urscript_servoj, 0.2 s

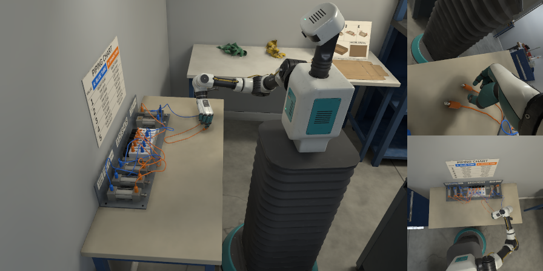R joints 8 50 97 90 -102 -107, 365 -378 893, 20 9 -97, -44 90 -1, 13, tips 15 27 124, 15 67 125, 7 43 74, -10 40 66, -21 39 60. Torso joints 399. Base. Camera 467 962 1864, -6 -79 -61, -100 6 2
servoj([0.1445, 0.8738, 1.6842, 1.5685, -1.7805, -1.8714])
rq_move(219)
set_thumb([0.015, 0.027, 0.124])
set_index([0.015, 0.067, 0.125])
set_middle([0.007, 0.043, 0.074])
set_ring([-0.010, 0.040, 0.066])
set_little([-0.021, 0.039, 0.060])
set_torso([0.399])
set_base([0.000, 0.000, 0.0000])

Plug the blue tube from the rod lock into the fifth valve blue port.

servoj([0.1818, 0.9191, 1.7185, 1.5049, -1.7934, -1.6164])
rq_move(221)
set_thumb([0.015, 0.026, 0.124])
set_middle([0.007, 0.044, 0.074])
set_base([0.000, 0.000, 0.0002])
